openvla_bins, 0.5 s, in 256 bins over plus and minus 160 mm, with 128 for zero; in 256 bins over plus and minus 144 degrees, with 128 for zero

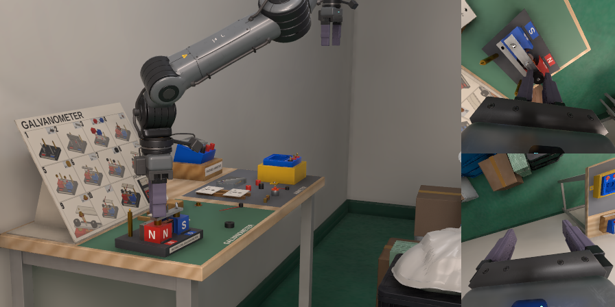R 362 -403 2349, -1 98 18, -50 15 -85, 94. L -154 118 1368, 0 98 18, 28 17 -94, 22. Base. Camera 452, 1 -98 -18

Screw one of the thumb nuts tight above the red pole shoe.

128 128 128 128 128 128 255 128 128 128 128 155 133 1 128 128 128
